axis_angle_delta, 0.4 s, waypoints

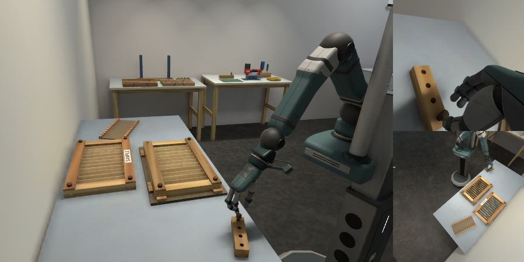R 56 575 86, 0 0 -100, 2 100 0, 27, tips 15 26 124, 23 68 125, 6 68 126. Base. Camera -440 1083 617, 78 -51 -37, -53 -85 5

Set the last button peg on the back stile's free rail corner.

position: 0.1 0.0 -3.2; rotation: -0.73 -0.18 -0.66 0.1; thumb: 0.0 0.0 0.0; index: 0.0 0.0 0.0; middle: 0.0 0.0 0.0
base: 0.0 0.0 0.0
